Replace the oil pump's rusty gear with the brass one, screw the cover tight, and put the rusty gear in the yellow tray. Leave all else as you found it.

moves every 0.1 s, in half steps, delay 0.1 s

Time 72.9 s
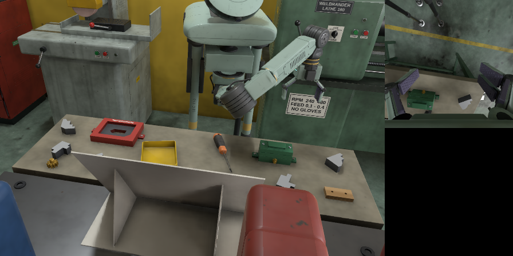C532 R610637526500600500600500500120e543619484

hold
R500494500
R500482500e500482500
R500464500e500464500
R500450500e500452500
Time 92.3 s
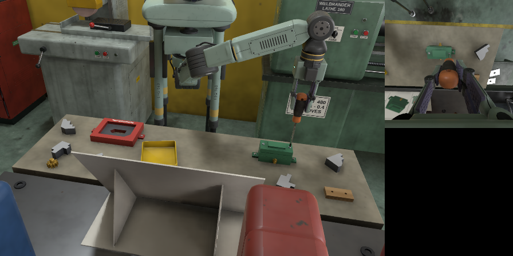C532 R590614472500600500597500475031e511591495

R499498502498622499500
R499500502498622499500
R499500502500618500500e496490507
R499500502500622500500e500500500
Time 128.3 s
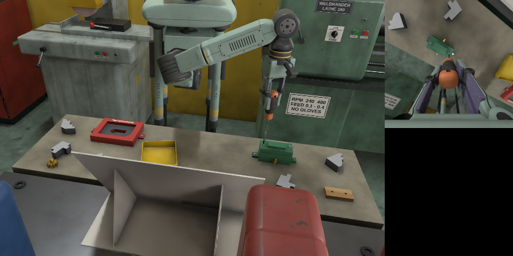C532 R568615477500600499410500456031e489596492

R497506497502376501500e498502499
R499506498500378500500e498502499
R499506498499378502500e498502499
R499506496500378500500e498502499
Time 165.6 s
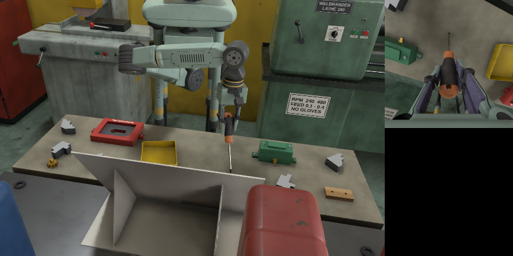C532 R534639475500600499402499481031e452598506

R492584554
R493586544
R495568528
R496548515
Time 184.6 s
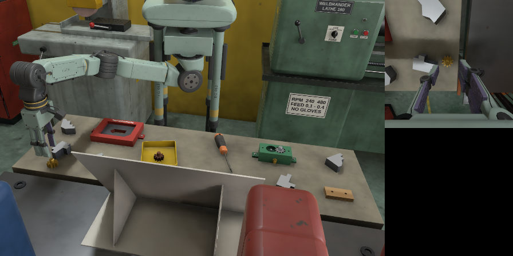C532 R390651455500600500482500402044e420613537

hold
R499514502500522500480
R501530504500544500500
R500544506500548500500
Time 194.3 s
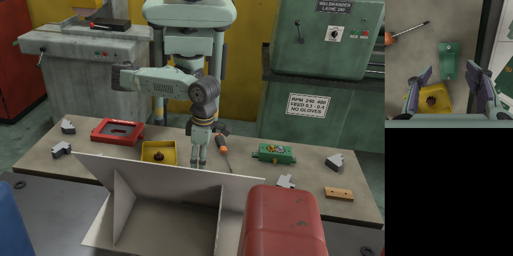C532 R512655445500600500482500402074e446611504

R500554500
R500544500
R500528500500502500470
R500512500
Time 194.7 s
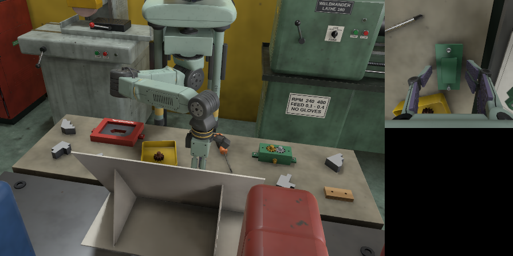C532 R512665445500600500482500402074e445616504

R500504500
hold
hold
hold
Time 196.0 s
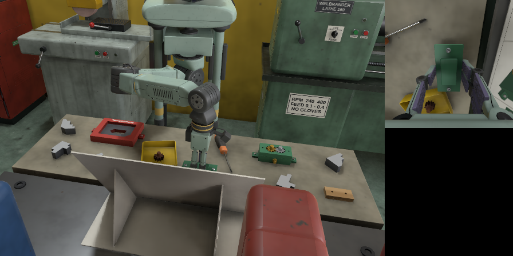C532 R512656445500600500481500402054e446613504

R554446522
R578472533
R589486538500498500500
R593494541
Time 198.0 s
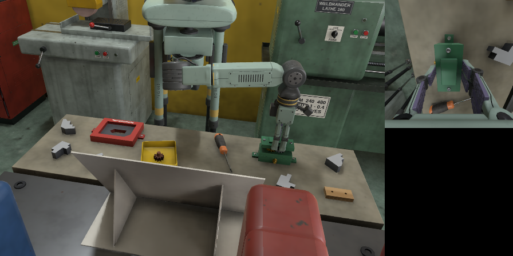C532 R580652474500600500483500401054e491602490

R500496500
R500498500
R500500500
R498504501
R498506501
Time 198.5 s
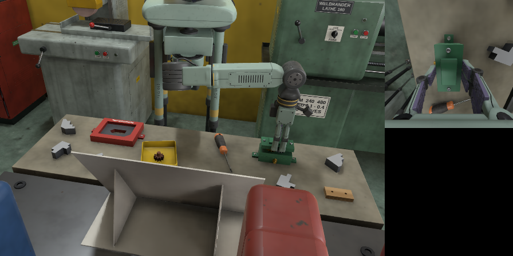C532 R580652474500600500483500401054e491602489

R500506500
R500506500
R500506500
R500506500e499512496
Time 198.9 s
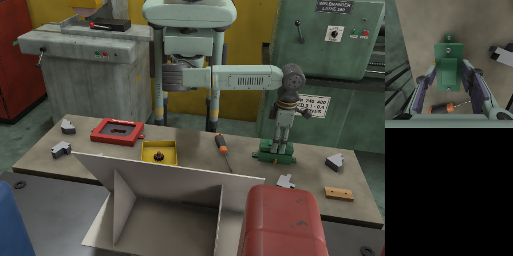C532 R579655474500600500483500401054e491603489

R500504500e501510496
R499504502
hold
hold
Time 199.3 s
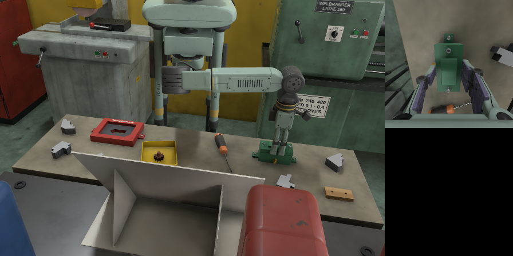C532 R579656474500600500483500401054e491605488

R500496500
hold
hold
hold
R500500500500500500514
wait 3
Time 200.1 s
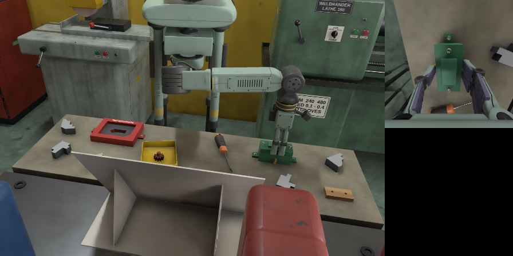C532 R579656474500600500483500401062e491605488

hold
hold
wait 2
R500476500
R495452503500504500490
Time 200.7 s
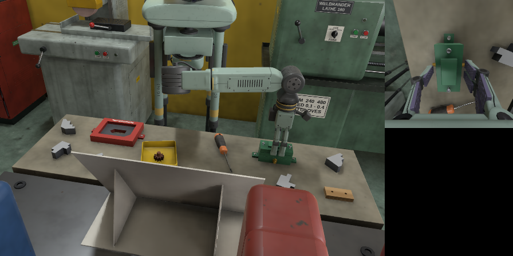C532 R579656474500600500483500401068e491605488

R470440511500522500500
R437446519500544500500e445478519
R406464529500568500500e410492522
R383486538502586501500e386496532
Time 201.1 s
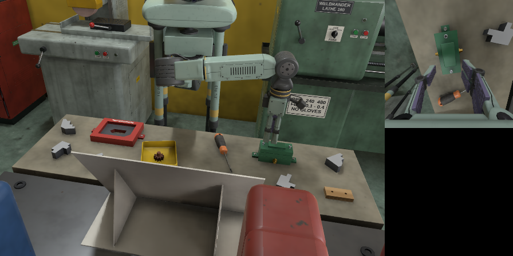C532 R571644477500600500462500407058e485599491

R371498541502596501500e378506540
R373502541501594502500e381504552
R381504537501588502500
R394510534502578501500
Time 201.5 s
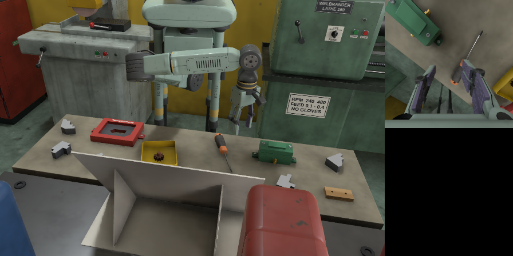C532 R545644485500600499413500451058e460600500

R427528524502552501500
R463542513502526501500
R489538503501510502500
R496524499
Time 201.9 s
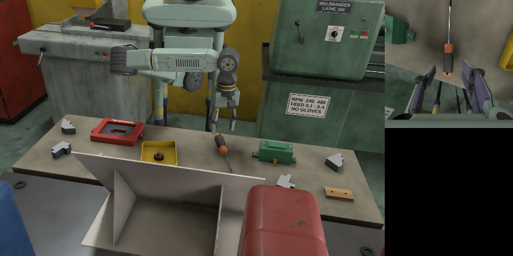C532 R532650489500600500402500481058e445599511

hold
R500502500
hold
hold
R504522501500500500488
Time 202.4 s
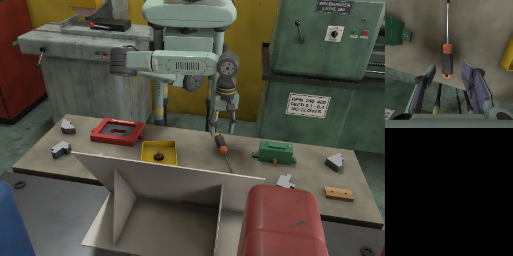C532 R532652489500600500402500482058e445600511

R506544502500502500500e497540479
R504558501e497562470
R502558501e495552478
R499544502
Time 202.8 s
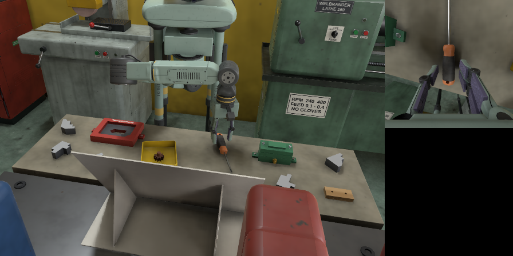C532 R533661489500600500401500483046e445607507

R499530502500500500483
R500514500
hold
hold
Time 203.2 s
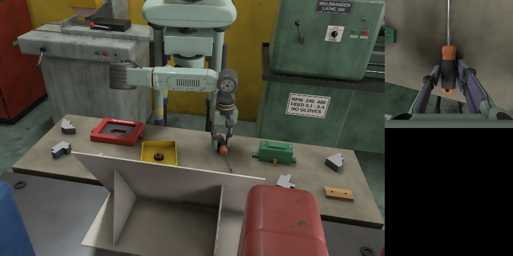C532 R533666490500600500401500483036e444611506

hold
hold
R500500500500500500496
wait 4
R500480500
R500460500
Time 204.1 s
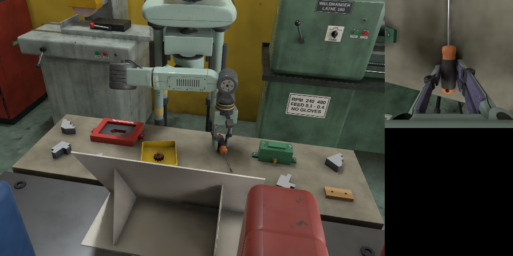C532 R533666490500600500401500483032e444611506

R500438500
R500430500
R500438500
R500454500
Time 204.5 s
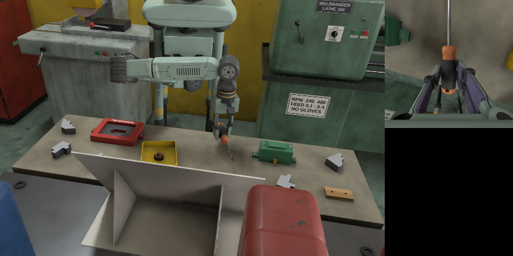C532 R533653490500600500401500483032e445606508

R502476501
R500492500
hold
hold
R519492513506504500500
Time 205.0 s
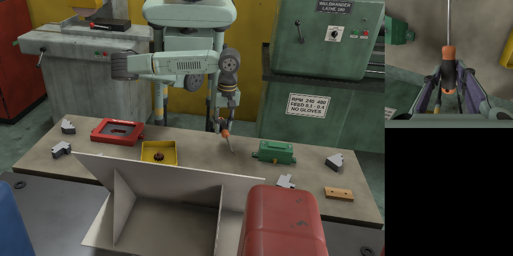C532 R533649490500600500401500483032e446603508

R540484527513510499500
R567476544518514501500
R582470557525516500500e570484461
R593464564529518499500e582506447
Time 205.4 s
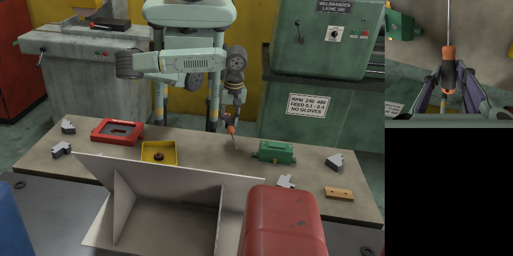C532 R540646495500600508401501489032e452599505

R595464564530520497500e583512451
R593466564530520497500e580506461
R592466566529520499500e583518460
R593468564529520499500e581520465
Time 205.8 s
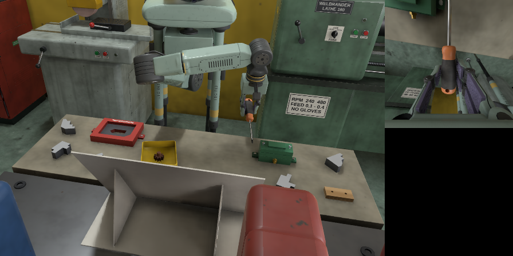C532 R560638508503596529400502503032e470600496

R588474558529518499500
R564504531521514497500
R533538500513508497500
R509550480
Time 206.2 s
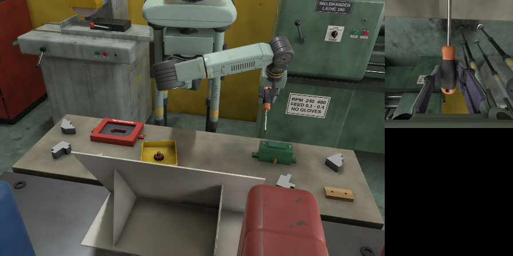C532 R577634520507589545401500516032e485602490

R499540473501502498500
R495512470492502500500
R492482467485500502500
R491462463480500505500
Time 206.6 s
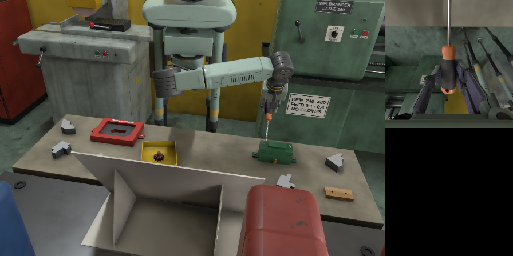C532 R578642515509587548402500518032e484607489

R493454457476500504500
R494452453474500504500e511464513
R491454448474500506500e515486504
R490460444474500506500e515486504
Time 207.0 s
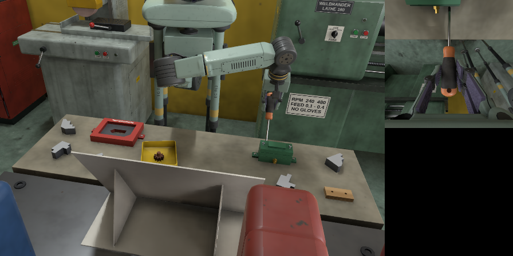C532 R577633506506594532402500518032e486599492

R489468441474500506500e510476511
R488472437472500505500
R488478437472500505500
R490486442476500504500
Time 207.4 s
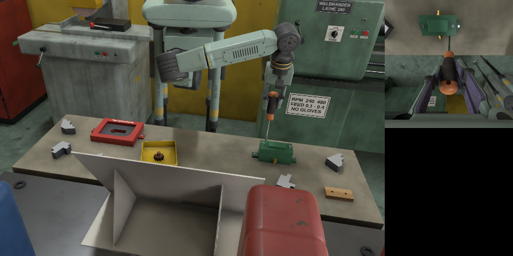C532 R574626493503599514402500518031e488595493

R492492450480500505490
R495496472487500503500
hold
hold
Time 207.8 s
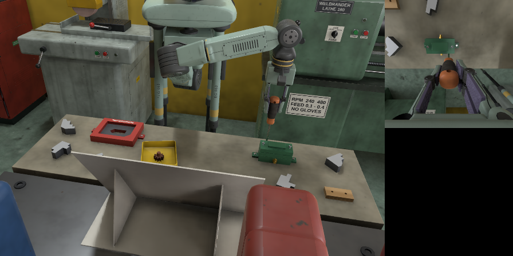C532 R573624484500600501402500518031e488591495

R500496500
R499480502
R501460504
R502448507
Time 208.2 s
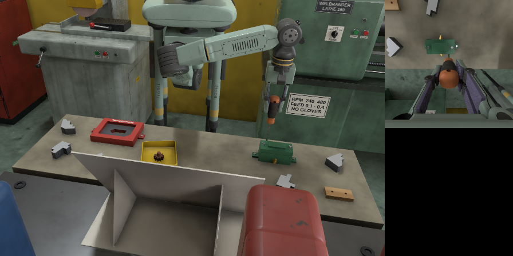C532 R572622484500600501402500518031e488591496

R502448509
R501462504
R499478502
R500492500
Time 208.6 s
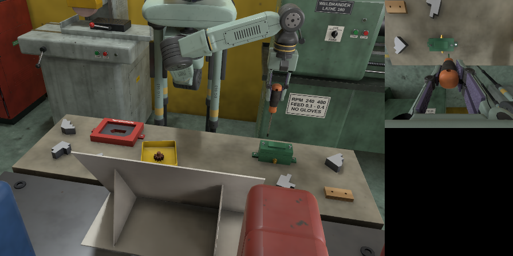C532 R573612485500600500402500518031e490586498

hold
hold
R507496496500476500500
R513494489500450500500
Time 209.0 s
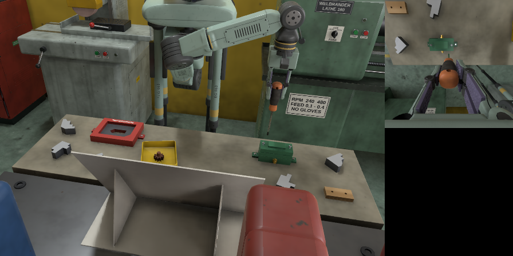C532 R573611485500600500402500518031e491586499

R523496481500420500500
R526500478500396500500
R528500478500384500500e540520488
R526500480500384500500e530504497
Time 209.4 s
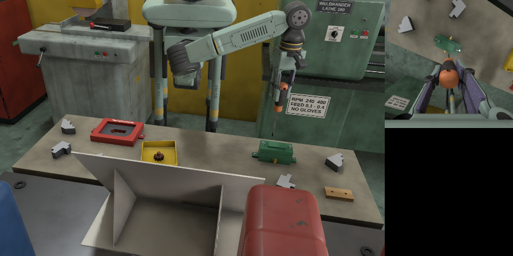C532 R576610482500600500403500475031e498590495

R521500483500382500500e524498502
R518500486500382500500e518498503
R518500486498382499500e518500503
R518498488499384498500e518498501
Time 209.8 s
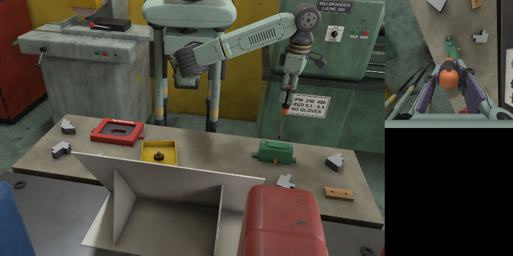C532 R581611478499600501465500406031e504591495

R518498488500382500500e518498503
R518500488500382500500e520498503
R518500488500382500500e520500503
R518500488500384500500e520500503
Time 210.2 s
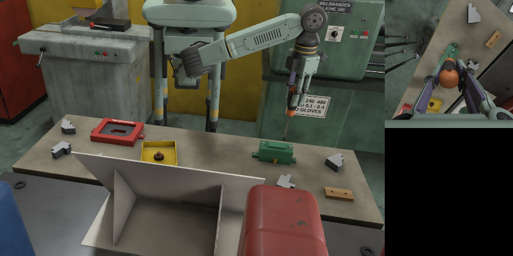C532 R585610475500600500547500412031e508591495

R517498490500382500500e520498503
R517500490500384500500e520498503
R517500492500384500500e517500505
R512500495500384500500e514500504
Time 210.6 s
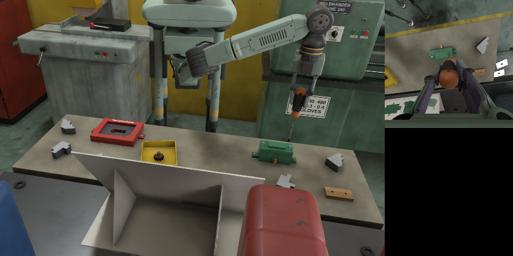C532 R589610473500600500597500477031e512591496

R507498498500382500500e505500503
R502498499500384500500e499500502
R502500501500398500500
R499504502500418500500e497504497
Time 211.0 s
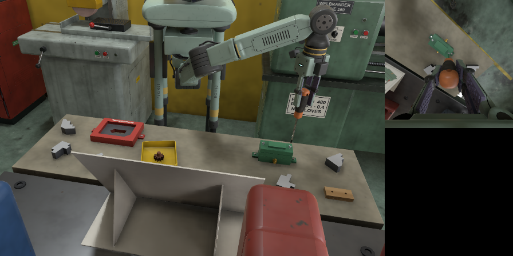C532 R591610472500600500587500548031e514590496

R499512502500448500500
R499516502500478500500
R500518500
R501514498
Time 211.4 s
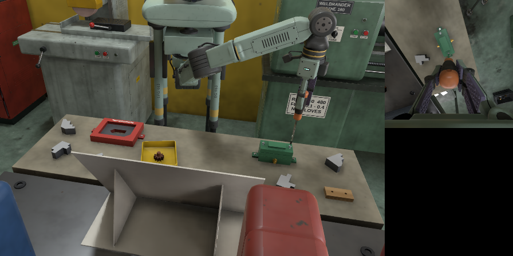C532 R591612473500600500553500585031e513592495

R500508500
hold
hold
hold
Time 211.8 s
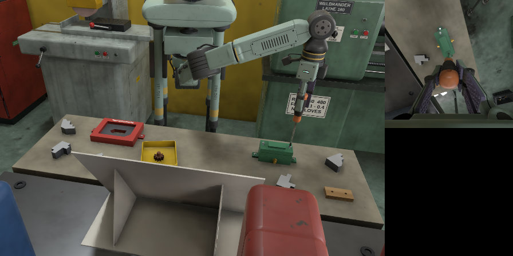C532 R591614473500600499552501585031e513593495

hold
R501506498501548498500
R501506498501598498500
R503508497500622500500
